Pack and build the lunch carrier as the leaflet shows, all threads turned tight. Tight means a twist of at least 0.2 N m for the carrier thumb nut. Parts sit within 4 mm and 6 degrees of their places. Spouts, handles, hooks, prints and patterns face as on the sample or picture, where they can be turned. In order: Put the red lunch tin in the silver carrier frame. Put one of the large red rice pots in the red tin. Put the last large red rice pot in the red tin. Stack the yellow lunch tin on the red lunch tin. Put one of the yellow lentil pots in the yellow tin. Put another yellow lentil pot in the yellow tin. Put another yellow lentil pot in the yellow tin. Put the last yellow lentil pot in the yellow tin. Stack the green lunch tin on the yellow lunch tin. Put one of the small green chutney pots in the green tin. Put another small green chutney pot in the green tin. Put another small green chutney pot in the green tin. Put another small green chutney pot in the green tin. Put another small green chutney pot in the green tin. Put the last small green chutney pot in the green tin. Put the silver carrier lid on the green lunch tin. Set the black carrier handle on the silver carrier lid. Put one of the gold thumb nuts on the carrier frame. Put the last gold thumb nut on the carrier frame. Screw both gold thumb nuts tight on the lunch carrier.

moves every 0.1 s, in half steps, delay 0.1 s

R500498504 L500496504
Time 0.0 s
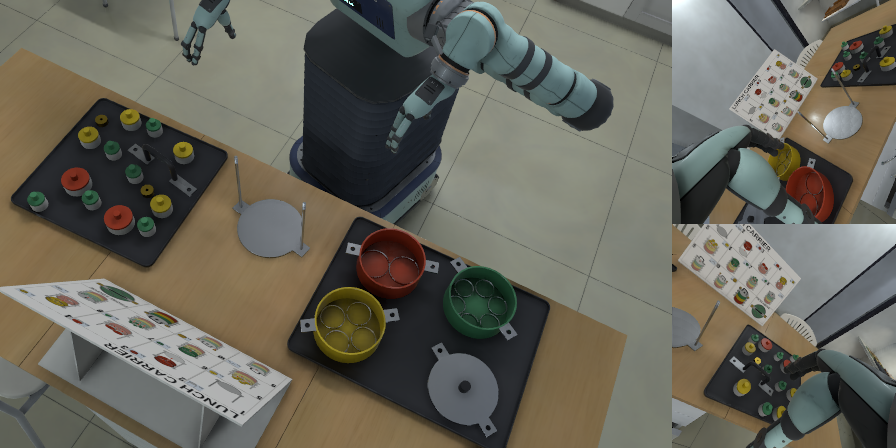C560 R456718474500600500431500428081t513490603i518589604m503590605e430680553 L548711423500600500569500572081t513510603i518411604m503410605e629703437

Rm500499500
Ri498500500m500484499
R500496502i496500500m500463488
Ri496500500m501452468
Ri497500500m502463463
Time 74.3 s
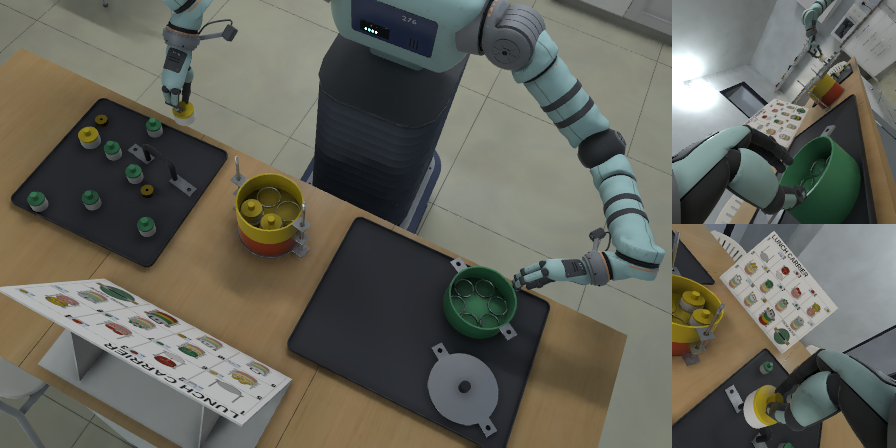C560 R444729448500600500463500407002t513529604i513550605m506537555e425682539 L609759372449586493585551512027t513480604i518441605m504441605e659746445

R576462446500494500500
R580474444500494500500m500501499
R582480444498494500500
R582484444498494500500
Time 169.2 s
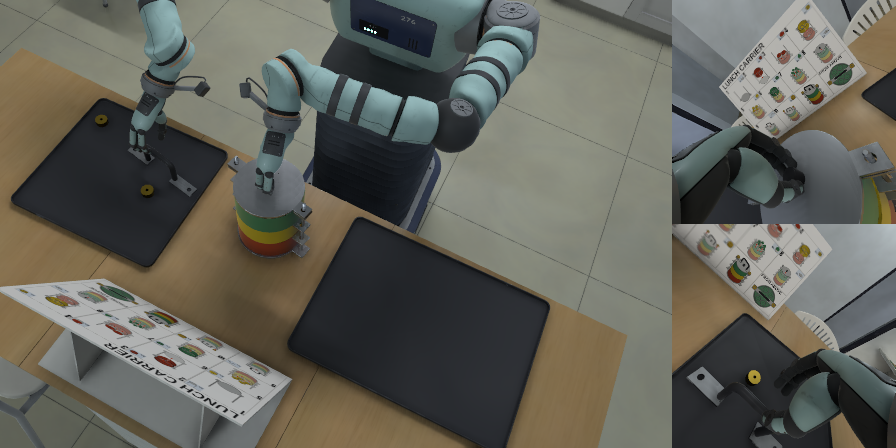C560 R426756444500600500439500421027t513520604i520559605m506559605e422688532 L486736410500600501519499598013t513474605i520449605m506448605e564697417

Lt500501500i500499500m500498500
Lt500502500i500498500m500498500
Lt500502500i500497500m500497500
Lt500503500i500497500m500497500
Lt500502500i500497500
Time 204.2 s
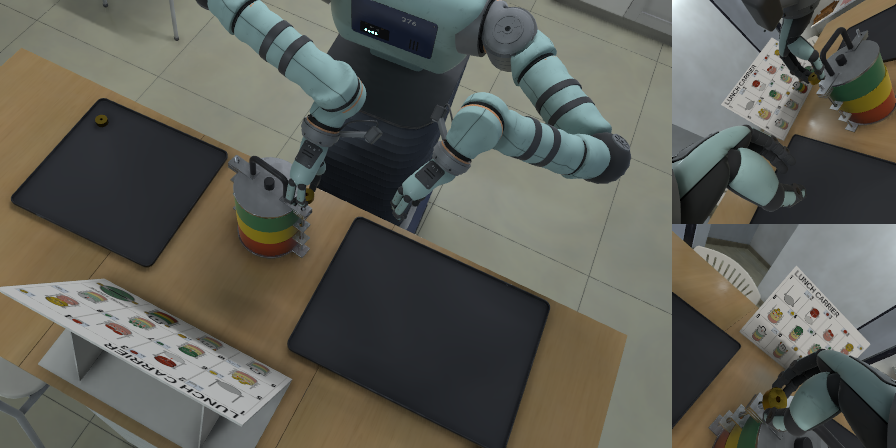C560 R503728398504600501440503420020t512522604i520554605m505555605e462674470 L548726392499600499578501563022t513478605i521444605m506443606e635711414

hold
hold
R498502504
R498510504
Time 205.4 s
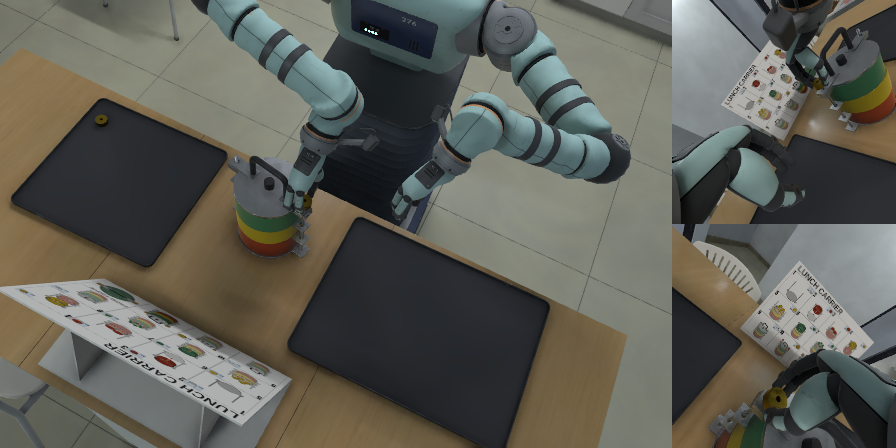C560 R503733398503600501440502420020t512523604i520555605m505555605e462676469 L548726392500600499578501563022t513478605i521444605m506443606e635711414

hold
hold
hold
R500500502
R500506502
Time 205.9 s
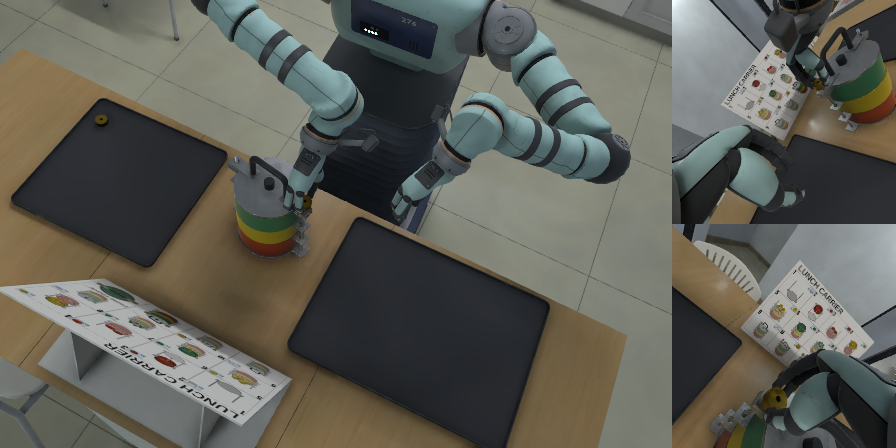C560 R503733398503600501440502420020t512523604i520555605m505555605e462677469 L548726392500600500578501563022t513478605i521444605m506443606e635711414

R500506504
R500504504t501510497i499493498m500497499
R500504504t500503500i500498500m500499500
Rt500499500i500501500m500501500
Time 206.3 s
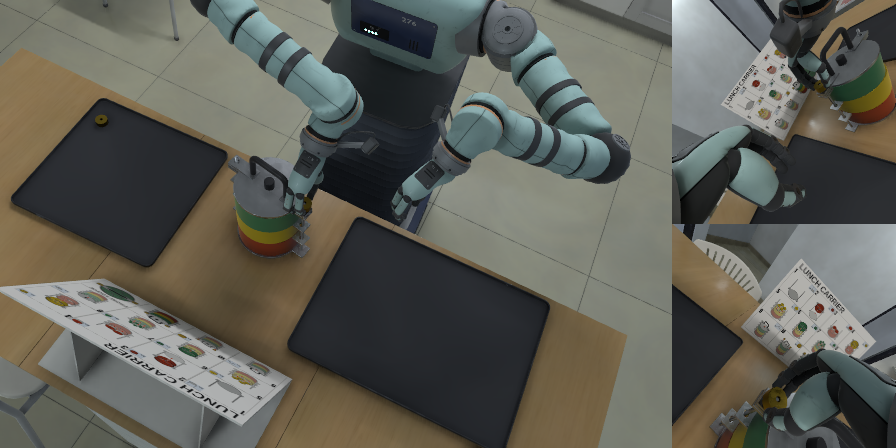C560 R503735398503600501440502420020t512523604i520555605m505555605e462677468 L548726392500600500578501563022t513478605i521444605m506443606e635711414

Rt500498500i500501500m500501500
Rt500498500i500502500m500502500
R500498502t500498500
hold
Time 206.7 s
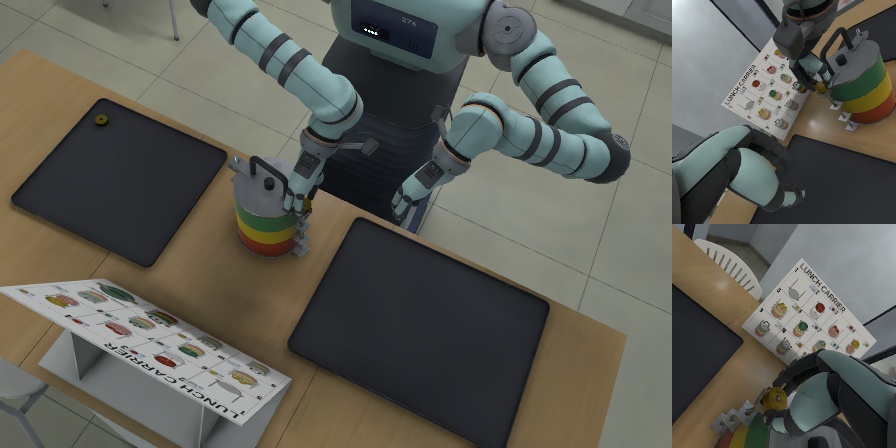C560 R503735398503600501440502420025t512520604i521558606m505558605e462678468 L548726392500600499578501563022t513478605i521444605m506443606e635711414

R500496502m500501500
R500484504
R498470504
R495446506
R489424511t501500500i500501500
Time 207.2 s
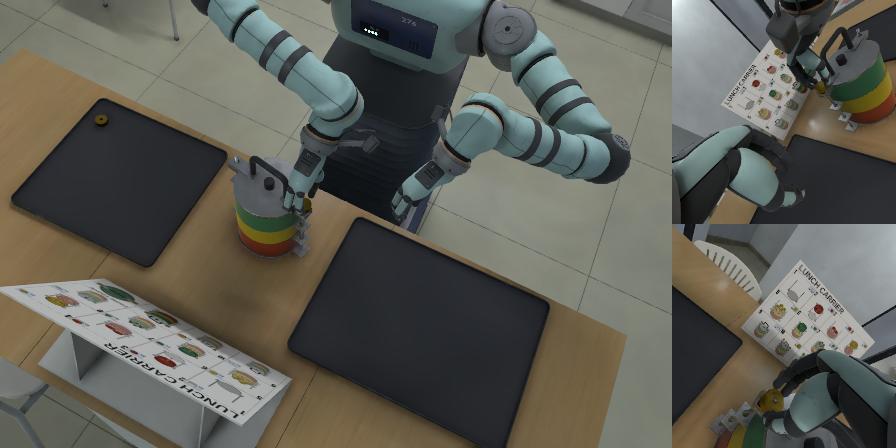C560 R503733398503600501440502420026t512520604i521558606m505559605e462676469 L548726392500600500578501563022t513478605i521444605m506443606e635711414

R474412519
R456416532t501498500i499503500m500502500
R437440546500504500500t500495500i499505500m500505500
R420468556500508500500 L498496502500500498500
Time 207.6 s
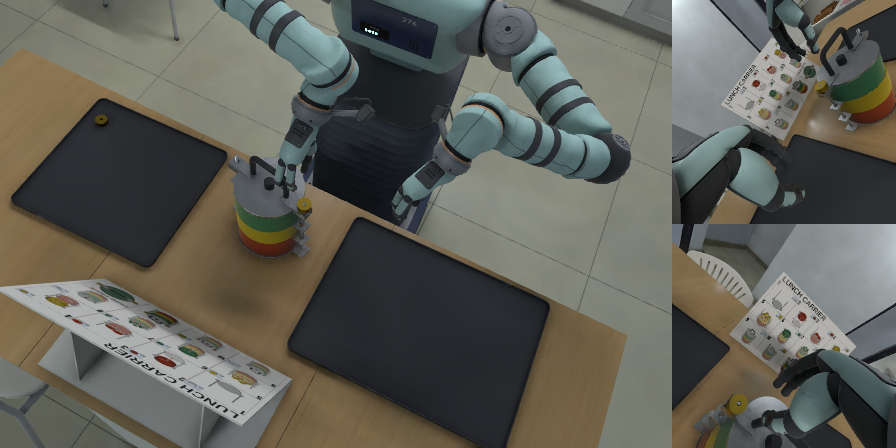C560 R497716402503600500440502420027t513519604i520559606m505559605e459667476 L548726392499600500578501563022t513478605i521444605m506443606e635711414

R413494561500508500500t500497500e431506561
R411514561500508502500e431518561
R413524561502506502500
R415528561502506500500
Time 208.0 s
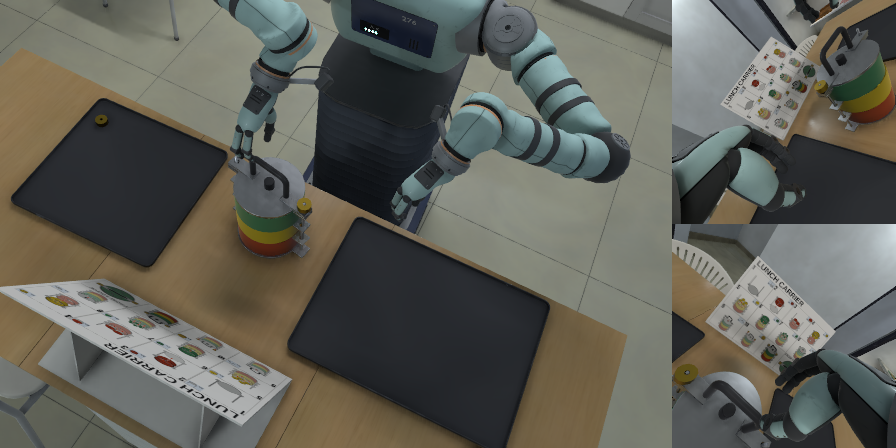C560 R479713414503600499436501423036t512515604i520563606m505564605e444667490 L548726392500600500578500563022t513478605i521444605m506443606e635710414

R415526559502506500500
R413526561502506502500
R415526561502506502500
R415528559502506500500
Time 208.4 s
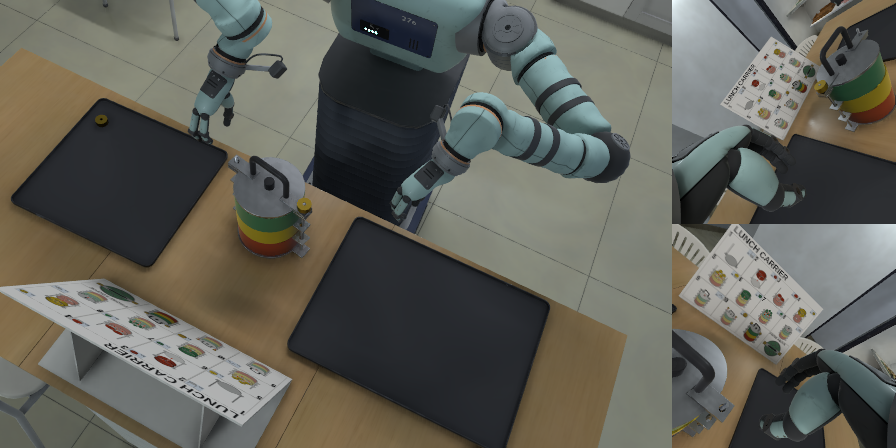C560 R460720427502600500433501426036t512515604i520563606m505564605e432671507 L548726392500600500578500563022t513478605i521444605m506443606e635710414

R415526559500506500500
R415526559500506502500
R415526559502506502500
R417526560502506502500
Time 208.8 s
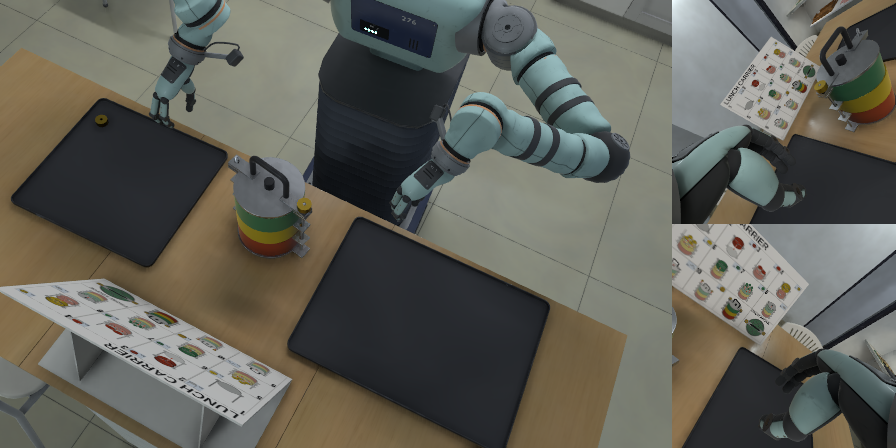C560 R441726440502600500430501429036t512515604i520563606m505564605e426678525 L548726392500600500578500563022t513478605i521444605m506443606e635710414

R417524560500506502500 L502498502
R417524558500506502500
R415526559500508500500
R415526559500508500500
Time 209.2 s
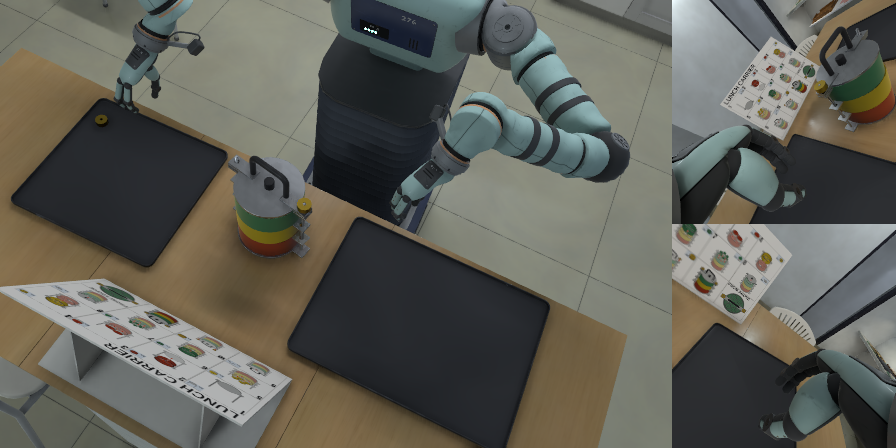C560 R422733452501600500427500432036t512515604i520563606m505564605e425683543 L548726392500600500578500563022t513478605i521444605m506443606e635710414

R417528558500506502500
R420534556500508502500
R426546554500508502500
R432560549502506502500
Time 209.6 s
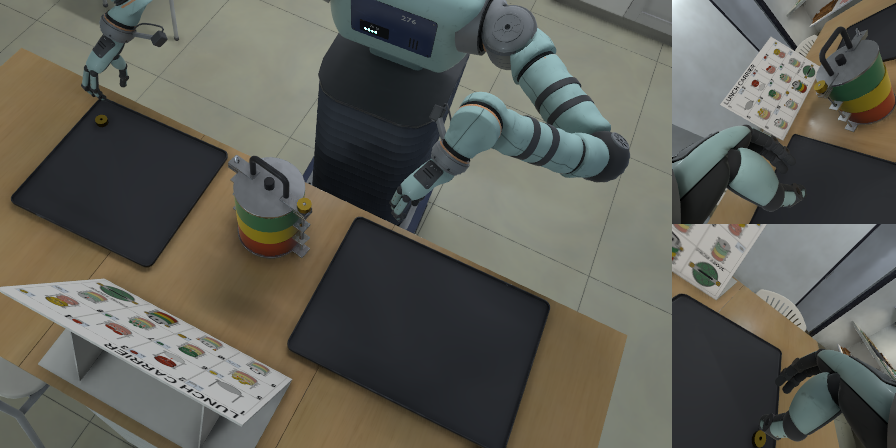C560 R403740465501600499423500436036t512515604i520563606m505564605e427685554 L548726392500600500578500563022t513478605i521444605m506443606e635710414

R443572540
R458582532
R474584521
R487578513
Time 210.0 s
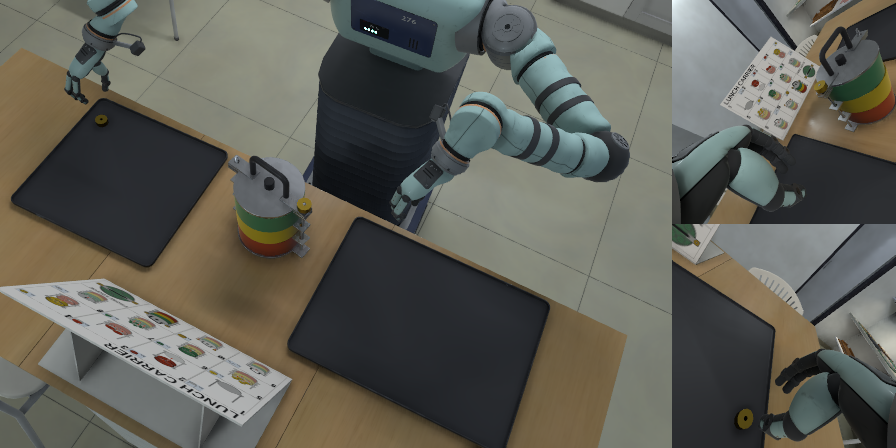C560 R390756474500600500421501438036t512515604i520563606m505564605e428687556 L548726392500600500578500563022t513478605i521444605m506443606e634710414

R495556506
R500532502
R502512502
hold
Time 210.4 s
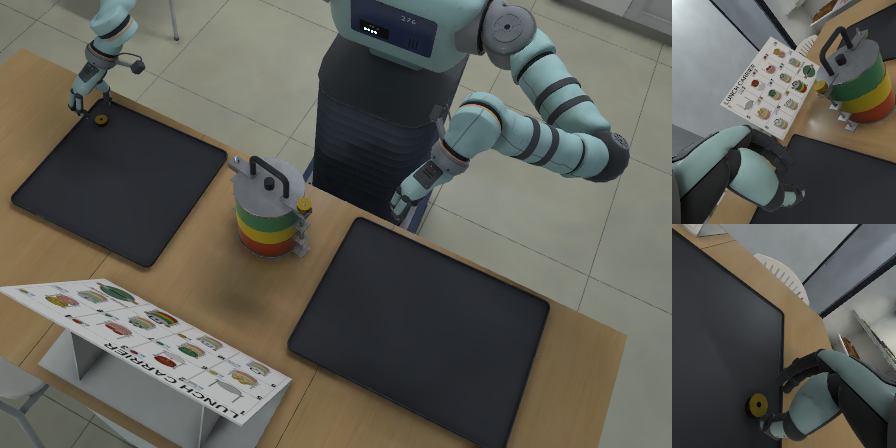C560 R388770475500600500421500438036t512515604i520563606m505564605e426688552 L548726392500600500578500563022t513478605i521444605m506443606e634710414

hold
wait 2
R502496500
R504496498
R506496499
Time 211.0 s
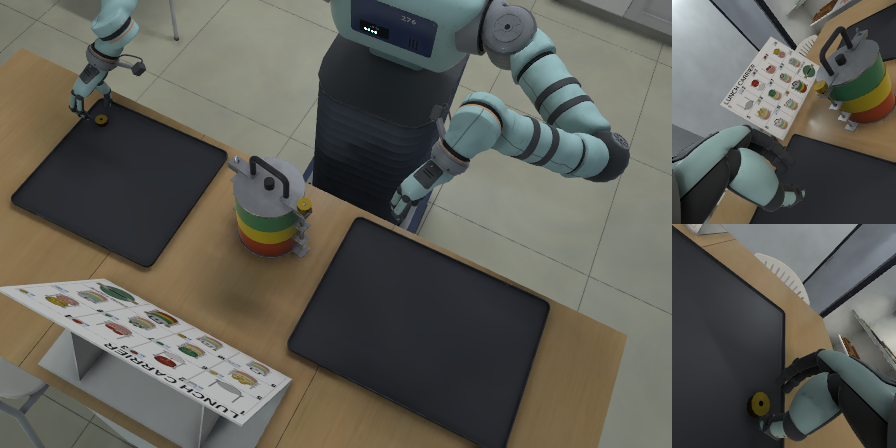C560 R388771475500600500421500438036t512515604i520563606m505564605e425688551 L548726392500600500578500563022t513478605i521444605m506443606e634710414

hold
R502496500
hold
Li499499500
R502500500 L494498503500504500500t500504500i499495500m500495500
R502506500t500502500i500498500m500498500 L479498506500508500500
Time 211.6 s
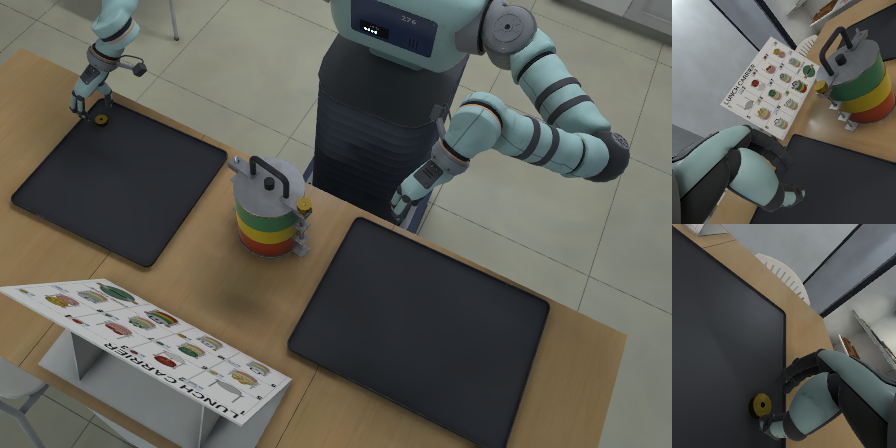C560 R388771475500600500421500438036t512515604i520563606m505564605e425688551 L548726392500600500578500563023t513478605i520444605m506443606e634710414

R502518500t500504500 L457500507500516500500i500496500
R502528500498500500500t500502500m500499500 L432504511500526502500
R502526500t500505500i500494500m500495500 L416506513500532502500
R502516502t500504500i500494500m500495500 L410504514500534500500t500501500
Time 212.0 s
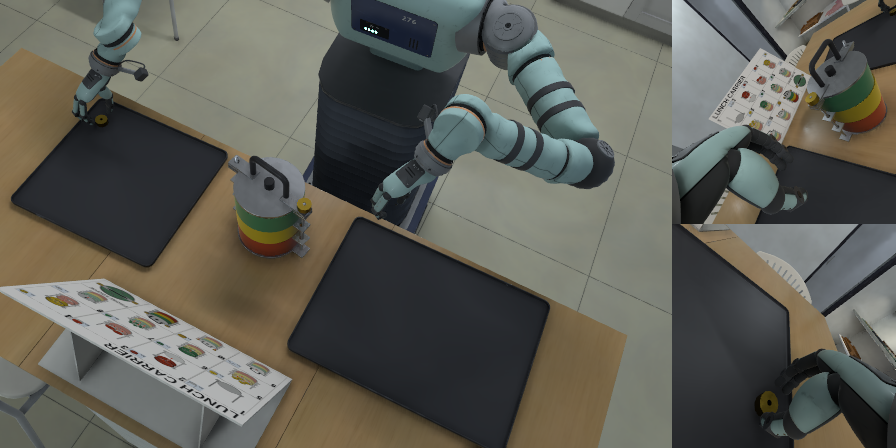C560 R389775474500600500421500438032t513518604i520562606m505562605e424690549 L538727394500600500585500553031t513482605i520439605m506438606e626713410

R502506502t500504500i500494500m500495500 L408504516500536500500
Rt500504500i500494500m500495500 L408504516498536502500e402526494
Rt500499500i500499500m500495500 L412504515498534502500
Rm500495500 L420504514500532502500
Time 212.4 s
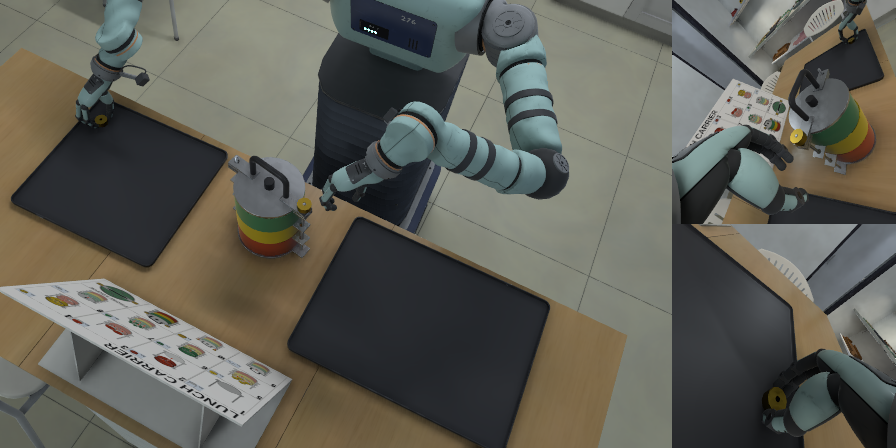C560 R388778474500600499421500438023t513521605i520556606m505557605e424690548 L518728397501600500596499528032t513483605i520439605m506438606e605717407

Rt500503499i500496499m500499499 L441504510500524502500
Rt501510498i500493499m500498499 L463502506500514502500
R504486500t501513497i499493498m500498498 L483498504500506502500
R504474500
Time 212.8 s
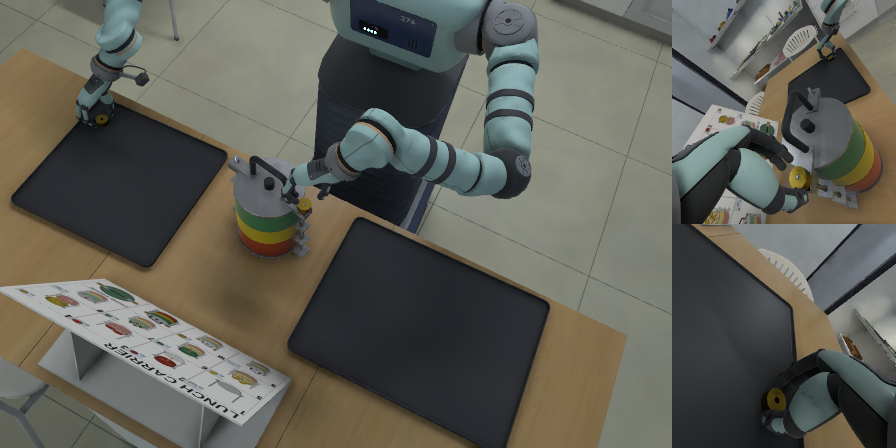C560 R388778474500600500421500438022t513520604i520554606m505554605e424690548 L503730398501600500599499510032t513483605i520439605m506438606e592718408

R506452499i499493498m500496499
R510430497
R521416490t501512497i499492498m500496499
R532408481t502514497i498491498m500495498
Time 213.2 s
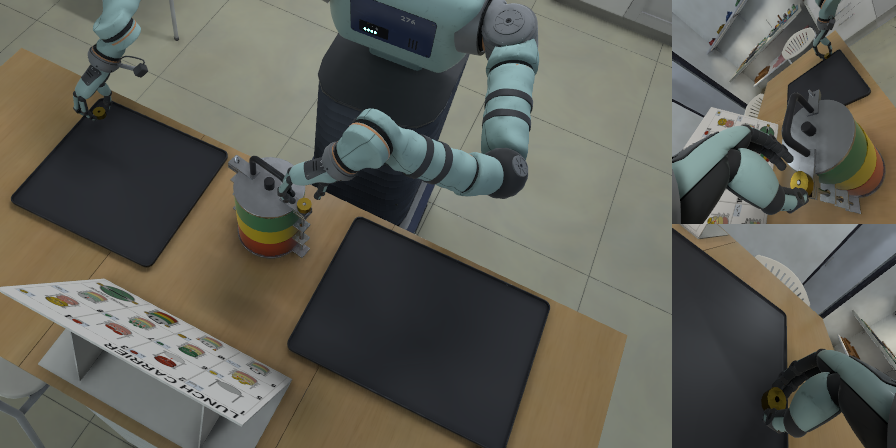C560 R389768474500600499421500438020t512521604i520555606m505554605e426688552 L503730399500600500600500510032t513483605i520439605m506438606e591718408

R545412471500498500500
R558420464500494500500i499491497
R569434457500488500500
R578448452500484500500t502514496
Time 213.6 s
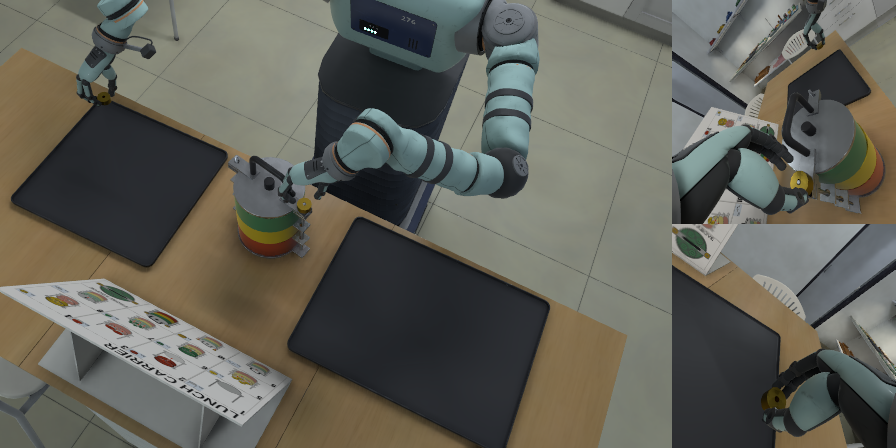C560 R399750468500600499422499437020t513522604i520555606m506554605e427686555 L503730399500600500600500510032t513483605i520439605m506438606e591718408

R582460450500486500500
R584466449500488500500
R586468447500488498500
R586470447500488498500e489492438
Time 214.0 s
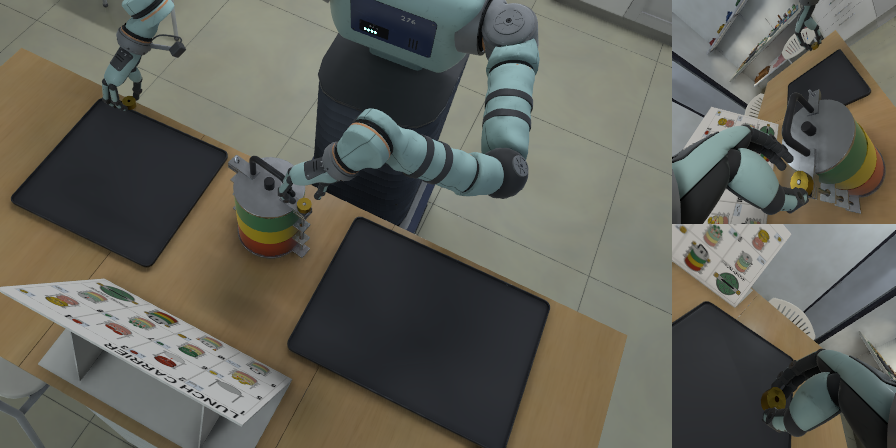C560 R416741457499600500429499429020t513522604i521554606m506554605e425685548 L503730399500600500600500510032t513483605i520439605m506438606e591718408

R584470447500488500500e493484431
R584470449500488500500e496488427
R586470449500488500500e500488422
R586470447500488500500
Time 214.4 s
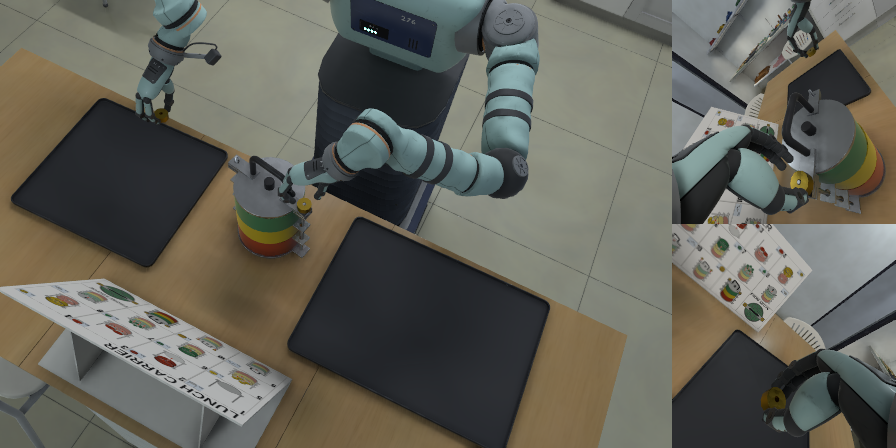C560 R434735445500600500436500423020t513522604i521554606m506554605e424683534 L503730399500600500600500510032t513483605i520439605m506438606e591718408

R586470447498488500500
R586470449498488500500
R584468449500488500500
R582470450500488500500
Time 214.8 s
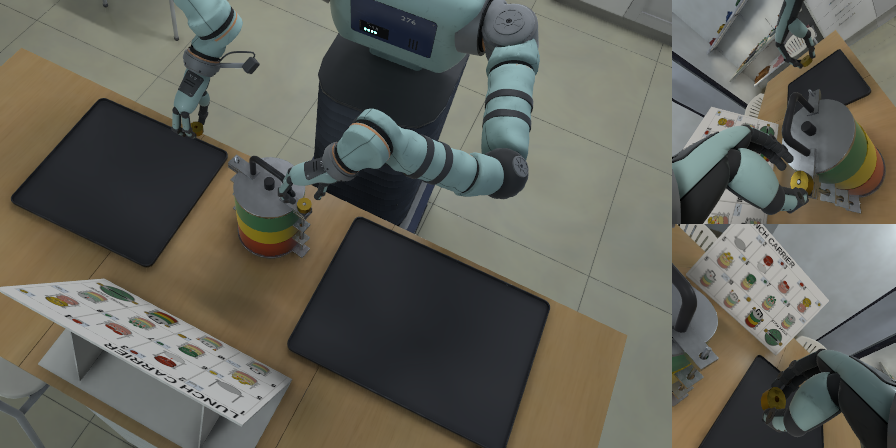C560 R453729433500600500443500418020t513522604i521554606m506554605e426679517 L503730399500600500600500510032t513483605i520439605m506438606e591718408

R571476457498490498500
R558482466498492498500
R536494480500494500500
R517506492
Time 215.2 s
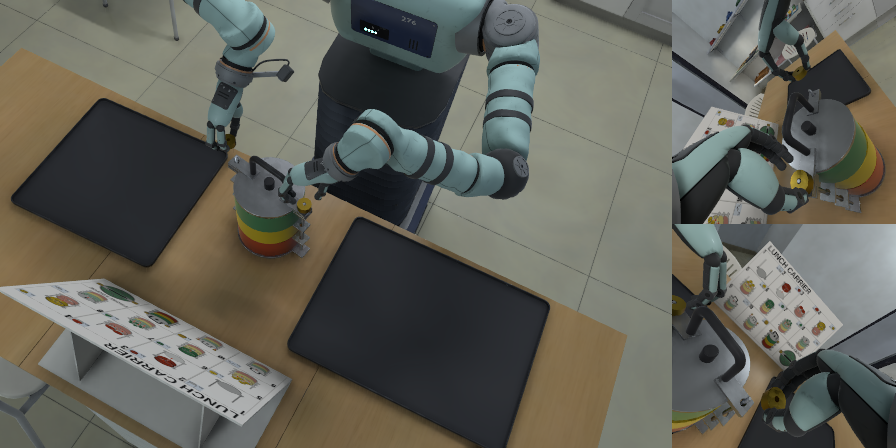C560 R468725423500600500450500414020t513522604i521554606m506554605e432676502 L503730399500600500600500510032t513483605i520439605m506438606e591718408

R506508499
hold
Rt503514496i498490497
R502496502
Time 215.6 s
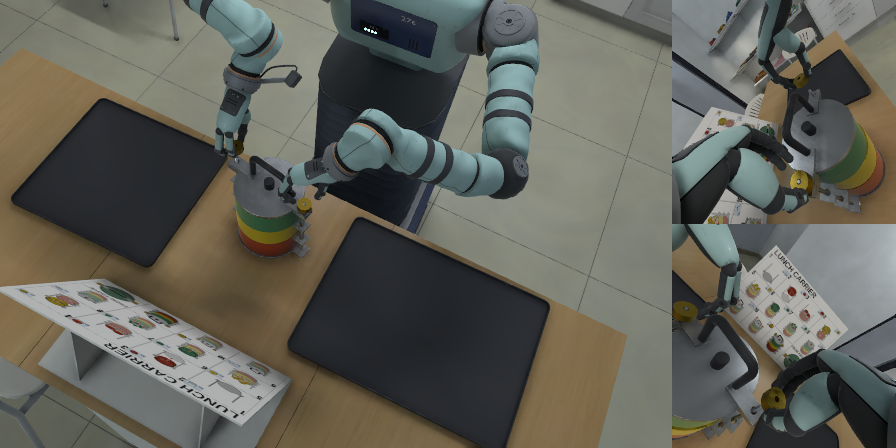C560 R470726422500600500451500413020t513522604i521554606m506554605e433677500 L503730399500600500600500510032t513483605i520439605m506438606e591718408

hold
hold
hold
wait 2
R500504502
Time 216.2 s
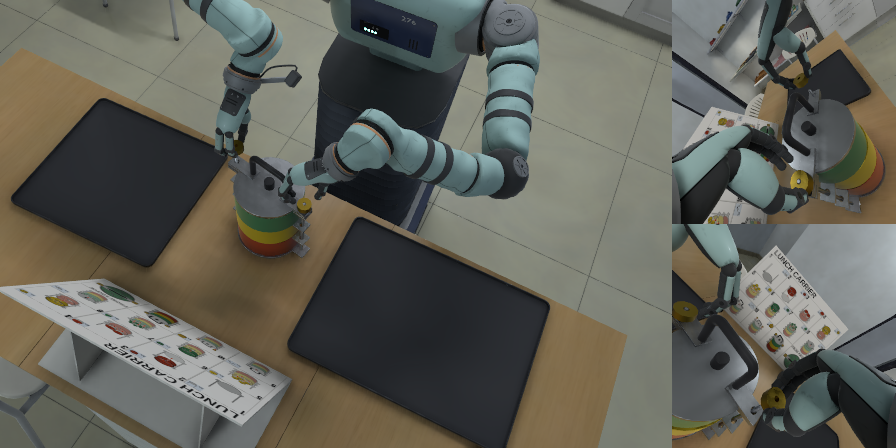C560 R470726422500600500451500413020t513522604i521554606m506554605e433677500 L503730399500600500600500510032t513483605i520439605m506438606e591718408

R500512504498500498500
R500516504
R498516502
R500514502
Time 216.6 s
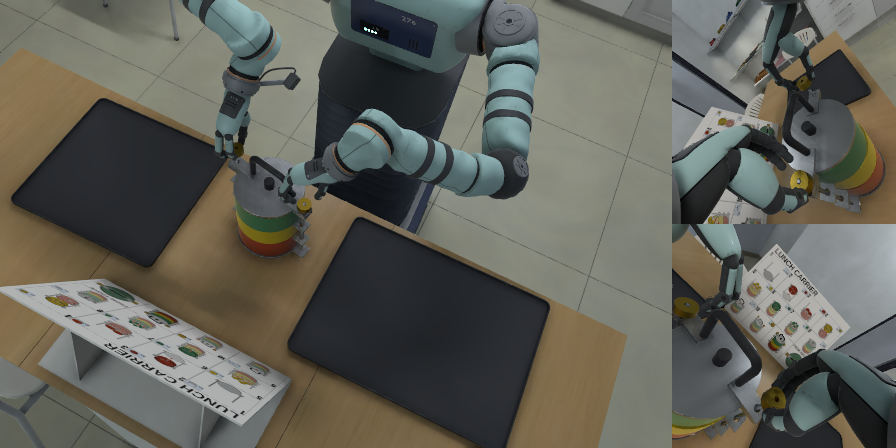C560 R470729422501600499451500413020t513522604i521554606m506554605e432678500 L503730399500600500600500510032t513483605i520439605m506438606e591718408

R502512502
R502510502
R502508502
hold
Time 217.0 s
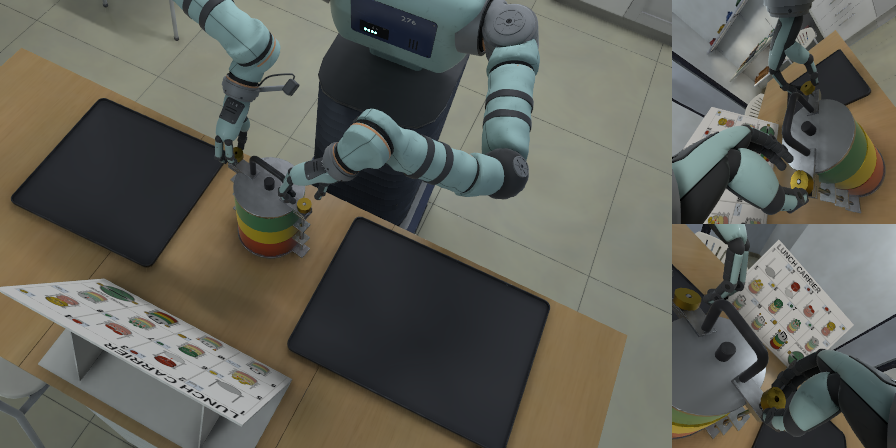C560 R470733422501600499451500413020t513522604i521554606m506554605e431680500 L503730399500600500600500510032t513483605i520439605m506438606e591718408

hold
hold
R502500502 L502506498
R502506502 L502516496t500498500m500501500
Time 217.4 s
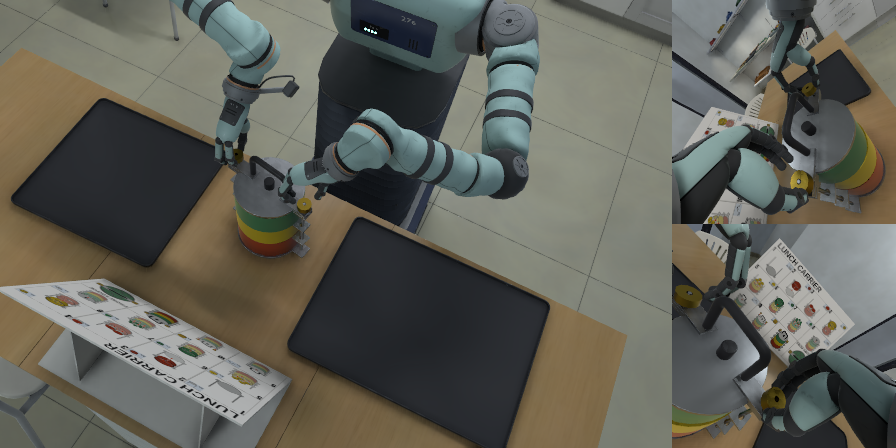C560 R470733422501600499451500413020t513522604i521554606m506554605e431680499 L503730399500600500600500510032t513483605i520439605m506438606e591718408

R502508500 L502520498t500494499i500503500m500503499
R502504500t501511497i498492498m500497499 L502520500t500498500i500502500m500502500
R502502502t500504499i499497499m500499499 L502512502
Rt500499500i500501500m500501500
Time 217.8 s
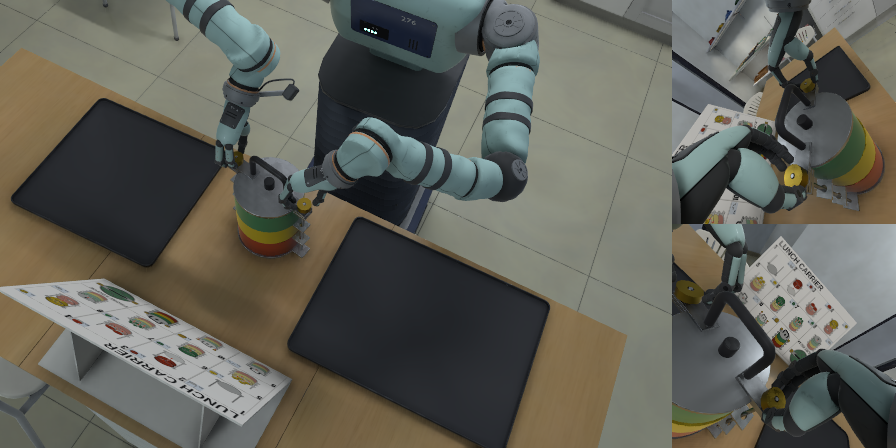C560 R470735422501600499451500413020t513521604i521554606m506554605e431681499 L503734398500600500600500510026t513479604i520440605m506440605e592721409

Rt500499500i500501500m500501500 Lt500501500
R500500502t500498500i500502500m500502500
Rt500498500i500502500m500502500
Rt500497500i500502500m500502500
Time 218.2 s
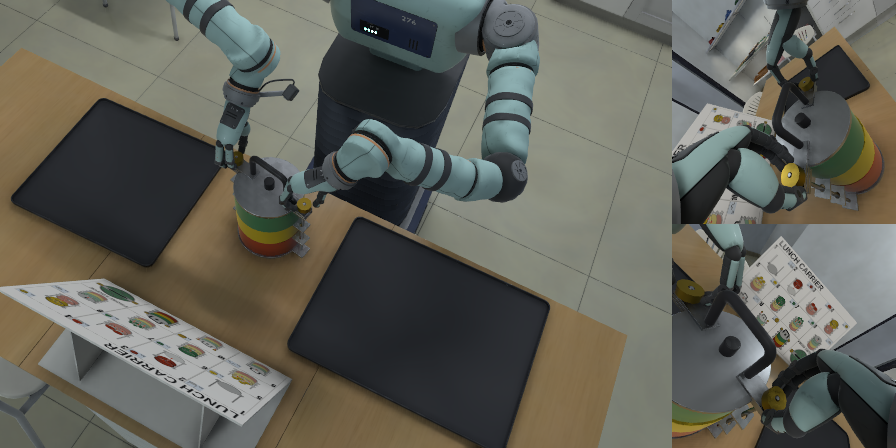C560 R470736422501600499451500413024t513520604i521557606m506556605e431681499 L503735398500600500600500510028t513481605i520441605m506440606e592722409

R502496502t500498500
R506494503t500501500i500502500m500502500
R508492505 L500496500500496500500
R506492505500490502500 L500496500500478500500
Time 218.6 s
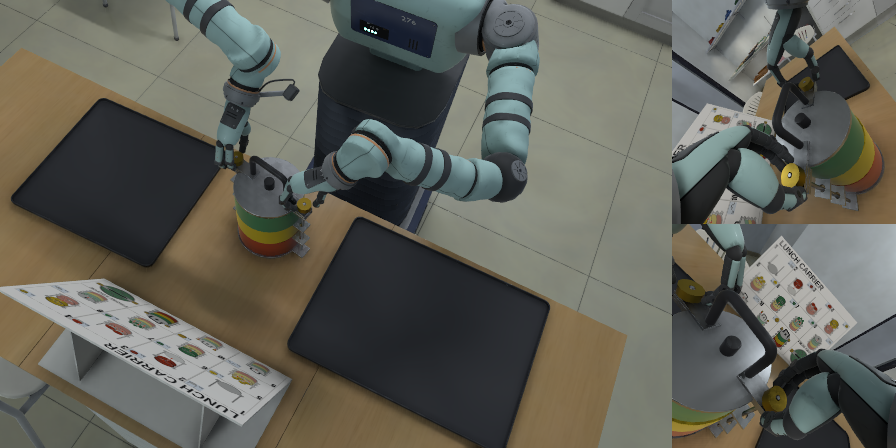C560 R470736422501600499451500413028t513518604i521559606m506558605e431681499 L503735398500600500599500510028t513481605i520441605m506440606e592722409

R502494502500480502500 L502496502498454500500
R502496502502468502500 L502496504498428500500e498484498
R502498502500458500500 L502496504500406500500
R500498502500454500500 L500496504500398500500
